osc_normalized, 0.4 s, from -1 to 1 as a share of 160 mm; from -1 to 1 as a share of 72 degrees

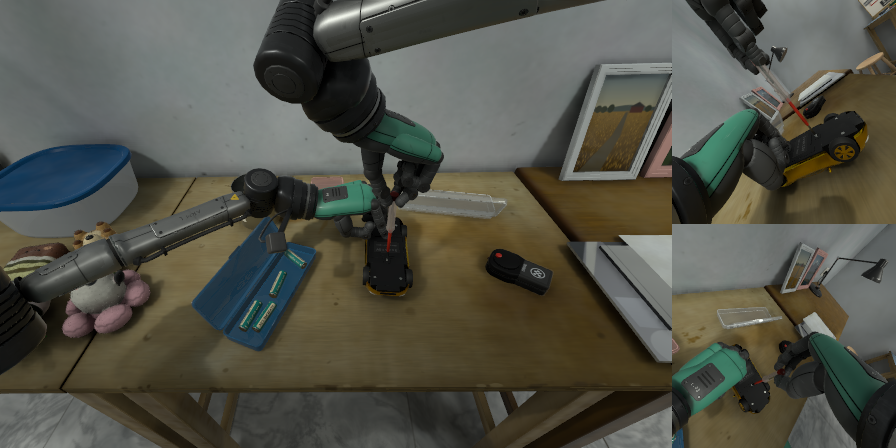R 547 -38 179, 3 -5 -100, 45 -89 6, 2, tips 15 39 124, 24 57 125, 6 54 125, -10 43 56, -22 41 52. L 607 -37 50, 11 -59 -80, -11 80 -60, 0, tips 21 -44 80, 17 -50 125, 6 -44 74, -10 -40 66, -22 -39 60. Base. Head 5 25. Camera 223 7 417, 74 7 -67, 8 -100 -2

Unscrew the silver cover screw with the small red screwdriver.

[-0.001, 0.001, -0.016, 0.000, 0.000, 0.000, 0.99, 0.000, 0.000, 0.000, 0.000, 0.000, 0.000, 0.000, 0.000, 0.000, 0.000, 0.000, 0.000, 0.000, 0.000, 0.000, 0.000, 0.000, 0.000, 0.000, 0.000, 0.000, 1.00, 0.000, 0.000, 0.000, 0.000, 0.000, 0.000, 0.000, 0.000, 0.000, 0.000, 0.000, 0.000, 0.000, 0.000, 0.000, 0.000, 0.000, 0.000, 0.000, 0.000]
